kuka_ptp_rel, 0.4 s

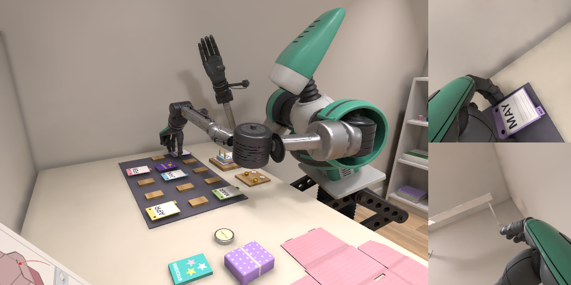R joints 47 14 0 137 88 -16 3, 451 -113 393, 27 88 39, 20 -45 87, 96, tips 15 -12 123, 21 106 124, 4 106 125, -13 107 122, -28 104 102. L joints 110 10 -80 74 88 -61 -3, 606 -138 19, 1 -2 -100, -40 92 -2, 65, tips 15 -7 125, 24 -88 126, 6 -86 125, -10 -40 66, -21 -39 59. Torso joints 82. Base. Camera 578 820 362, -13 -94 -31, -99 14 -1

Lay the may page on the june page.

R: PTP_REL {A1 0.00, A2 -0.01, A3 -0.01, A4 -0.04, A5 0.07, A6 0.00, A7 -0.09}
L: PTP_REL {A1 -0.11, A2 -0.04, A3 0.01, A4 -0.15, A5 -0.02, A6 0.04, A7 -0.14}
L: GRIP(54.5)
L: SET_thumb({thumb_x -0.1, thumb_y -5.6, thumb_z 0.0})
L: SET_index({index_x 0.0, index_y 6.9, index_z 0.0})
L: SET_middle({middle_x -0.1, middle_y 6.0, middle_z 0.1})
L: SET_ring({ring_x 0.1, ring_y 0.0, ring_z 0.3})
L: SET_little({little_x -0.5, little_y 0.0, little_z 0.8})
